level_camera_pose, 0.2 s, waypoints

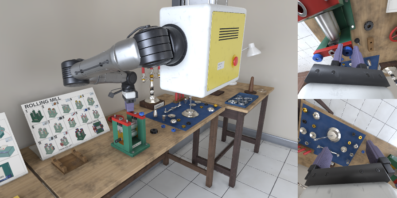R 237 305 1311, 37 93 -5, -12 0 -99, 94. L -117 423 1084, 0 100 0, -34 0 94, 26. Base. Camera 625, -1 32 95, 100 2 0
R559576578537593495488500401094 L471606521500600500466500594026 B500500500

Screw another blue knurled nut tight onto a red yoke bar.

L471606521500600500513500599000
